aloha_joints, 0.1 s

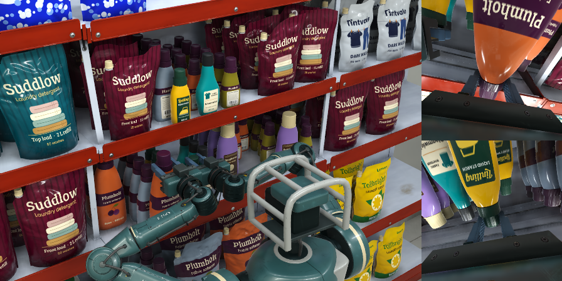R joints 120 12 -82 112 32 -101 89, 476 26 1230, 100 2 0, -2 100 0, 31. L joints 114 46 -58 134 43 -101 70, 416 167 1285, 100 1 4, -1 100 -1, 49. Torso joints 283. Base. Camera -830 854 2121, 73 -50 -47, -56 -83 0
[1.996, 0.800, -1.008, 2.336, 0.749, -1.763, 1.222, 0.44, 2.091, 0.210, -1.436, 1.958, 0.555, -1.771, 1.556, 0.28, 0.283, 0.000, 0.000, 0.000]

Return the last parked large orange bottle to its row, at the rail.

[1.928, 1.043, -0.917, 2.371, 0.830, -1.592, 1.122, 0.36, 2.079, 0.112, -1.463, 1.813, 0.524, -1.704, 1.549, 0.00, 0.285, 0.000, 0.000, 0.000]
